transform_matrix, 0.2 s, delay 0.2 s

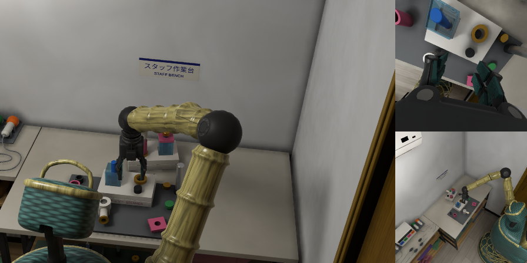R 676 -116 166, 2 0 -100, 8 -100 0, 65. Camera -860 -258 1481, 81 -4 -59, 0 -100 7
matrix: 0.997 0.079 0.015 0.676 0.079 -0.997 0.001 -0.116 0.015 0.000 -1.000 0.166; gripper: 0.065

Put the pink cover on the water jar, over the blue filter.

matrix: 0.976 0.217 0.006 0.617 0.217 -0.976 -0.004 -0.175 0.005 0.006 -1.000 0.125; gripper: 0.076
